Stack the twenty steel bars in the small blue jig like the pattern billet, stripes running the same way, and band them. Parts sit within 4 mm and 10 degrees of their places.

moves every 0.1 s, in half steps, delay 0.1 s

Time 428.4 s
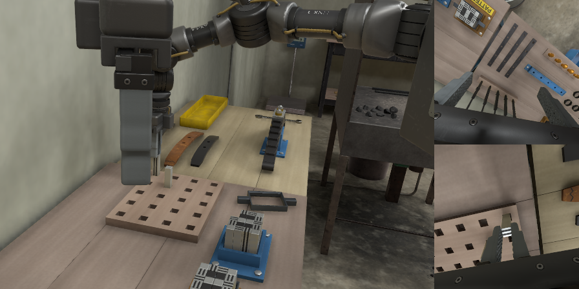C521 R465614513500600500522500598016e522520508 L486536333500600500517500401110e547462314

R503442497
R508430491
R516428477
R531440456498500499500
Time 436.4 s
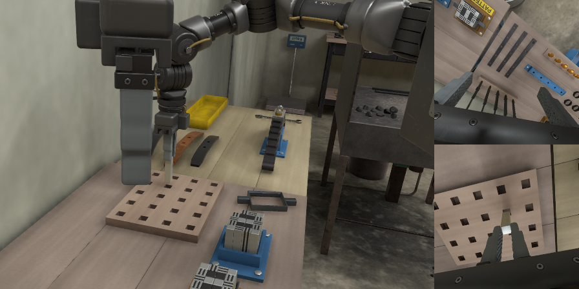C521 R477607495500600500522500598016e528511516 L486536333500600500517500401110e547462314

R540470449
R553472431
R559474423
R560476419498500499500e496486493
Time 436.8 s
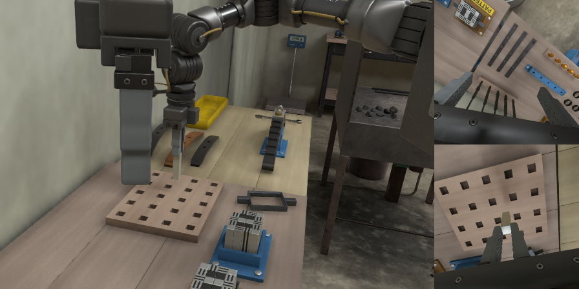C521 R484601486500600501522499598016e529508518 L486536333500600500517500401110e547462314

R562480420e493484490
R562484418e486488481
R562486420e483490476
R562488418
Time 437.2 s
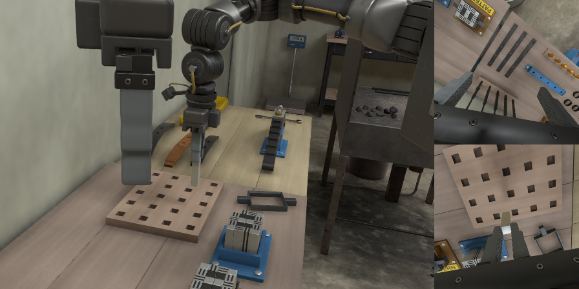C521 R496597469500600500522500598016e528505516 L486536333500600500517500401110e547462314

R561488420500500500500
R556492428e471476450
R547494439e474472451
R532496460e482482468
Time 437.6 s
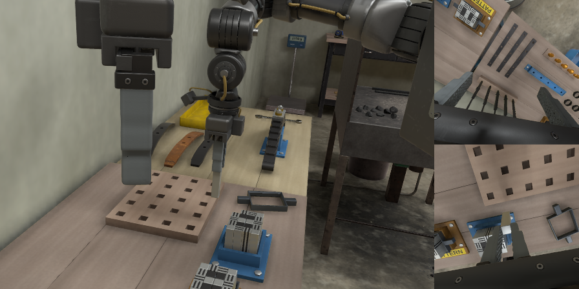C521 R509595454499600500522500598016e523503507 L486536333500600500517500401110e547462315

R517496479
R506498492
hold
hold
